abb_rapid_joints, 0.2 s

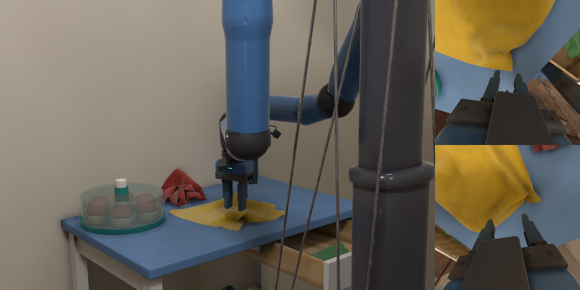R joints -11 19 70 0 -90 -60, 541 -127 906, -1 -1 -100, 94 -33 -1, 60. L joints -30 -1 94 0 -92 -36, 381 42 890, 0 0 -100, -92 -40 0, 33. Torso joints 835. Base. Camera -984 1012 1401, 81 -55 -20, -56 -83 -3
T_ROB_R: MoveAbsJ [-11.0,19.4,70.2,-0.2,-90.2,-59.7], vmax, fine, tool0;
T_ROB_R: g_MoveTo 60.4;
T_ROB_L: MoveAbsJ [-30.1,-1.4,94.1,-0.1,-92.5,-36.3], vmax, fine, tool0;
T_ROB_L: g_MoveTo 32.9;
Set_torso [834.7];
Set_base [0.0,0.0,0.0];

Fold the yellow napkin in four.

T_ROB_R: MoveAbsJ [-11.3,23.3,64.1,-0.6,-88.1,-50.8], vmax, fine, tool0;
T_ROB_L: MoveAbsJ [-30.1,-1.5,94.5,-0.1,-92.8,-36.2], vmax, fine, tool0;
